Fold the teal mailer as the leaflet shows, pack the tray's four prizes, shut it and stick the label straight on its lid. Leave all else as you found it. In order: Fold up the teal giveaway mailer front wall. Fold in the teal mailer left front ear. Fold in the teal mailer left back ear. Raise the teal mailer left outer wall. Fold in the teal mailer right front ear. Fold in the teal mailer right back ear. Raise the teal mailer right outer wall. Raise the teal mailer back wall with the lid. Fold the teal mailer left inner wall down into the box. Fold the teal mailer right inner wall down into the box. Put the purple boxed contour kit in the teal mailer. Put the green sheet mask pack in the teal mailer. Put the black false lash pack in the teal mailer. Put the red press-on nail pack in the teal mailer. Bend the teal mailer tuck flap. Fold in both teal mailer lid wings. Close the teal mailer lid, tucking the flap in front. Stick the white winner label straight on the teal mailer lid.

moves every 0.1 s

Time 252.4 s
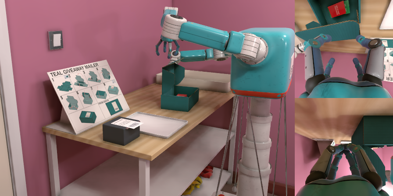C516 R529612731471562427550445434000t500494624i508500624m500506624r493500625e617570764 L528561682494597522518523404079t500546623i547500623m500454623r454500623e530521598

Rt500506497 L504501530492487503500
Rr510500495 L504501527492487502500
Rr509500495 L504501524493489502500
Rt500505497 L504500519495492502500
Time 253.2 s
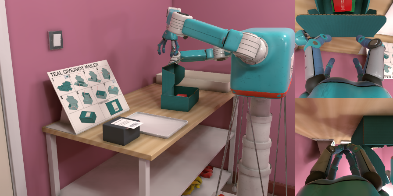C516 R529612731471562427550445434000t500493624i508500624m500506624r493500625e617570764 L530562697487599505539510409079t500546623i547500623m500454623r454500623e539518622

Rr508500495 L505505498
Rt500505497 L509511497500499500500
L508511497e498501497
R500499498 L508509497e498501497
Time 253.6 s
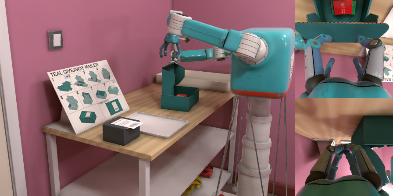C516 R529612731471562427550444434000t500493624i508500624m500506624r493500624e617570764 L533567696487599505540510409079t500546623i547500623m500454623r454500623e538519621

R498501492r508500496 L513508495500500499500
R495503484m500493496 L518510493500500498500
R493505477i493500497 L522513491499500497500
R491507472 L526519490498500496500
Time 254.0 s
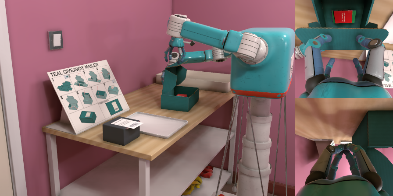C516 R527614723471561427550444434000t500493624i508500624m500506624r493500624e615572761 L541572693490599504541507409079t500546623i546500623m500454623r454500623e537521619

R489509466t500504498m500493496 L525528491
R487510463t500504497 L522535491499500498500
R488509464 L519533492i501500500e496515497
R489508467500500500500r507500496 L517527493501500502500e498508499
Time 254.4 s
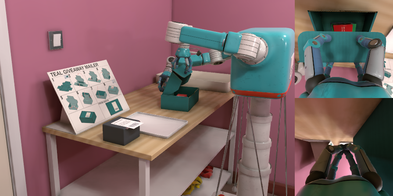C516 R521619708471562427550444434000t500493623i508500624m500507624r493500624e609575752 L550586689493600503541506409080t500546623i547500623m500453623r453500623e535528617

R492507471 L515522494503500508500
R495506476 L514519495504500511500
R501504482500500500500e497502496 L509512497503500508500i499500500r501500500
R506501487i494500496m500494496
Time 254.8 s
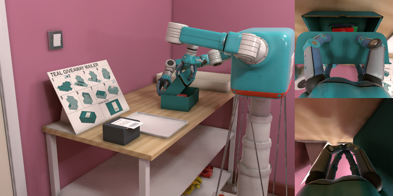C516 R520621699472562426550444434000t500493623i508500624m500507624r493500624e606576746 L554593687481598507539514409080t500546623i548500623m500453623r452500623e535529618

R505499494 Li498500500
R503499498 Lr502500500
Rt500504498i494500497
Li497500500
Rr506500496 Lm500501501
hold
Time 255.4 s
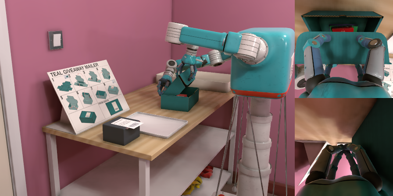C516 R521622697471562427550444434000t500493623i508500623m500507624r493500624e607576748 L554593687481598508539515409080t500546623i548500623m500453623r453500623e535529618

L501502500501500502500
L503507498502500506500i496500500r503500500
L505511497503500508500
L506513497503500508500m500501500
